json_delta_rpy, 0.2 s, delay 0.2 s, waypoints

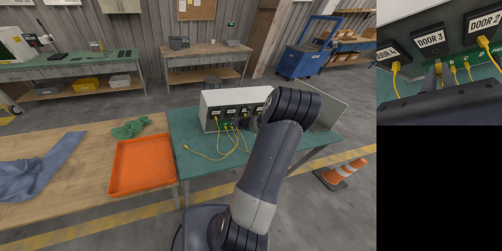R 652 -158 187, 81 11 -58, 13 -99 0, 15. Base. Head 0 45. Camera 23 153 760, 71 0 -70, 0 -100 0

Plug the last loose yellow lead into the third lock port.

{"arm": {"position": {"x": 8.1, "y": 1.9, "z": -1.9}, "rotation": {"roll": 0.2, "pitch": 0.0, "yaw": 0.0}, "grip": 0.00}, "base": {"forward": -0.2, "left": 0.8, "turn_left": 0.0}, "head": {"pan": 1.1, "tilt": -0.2}}
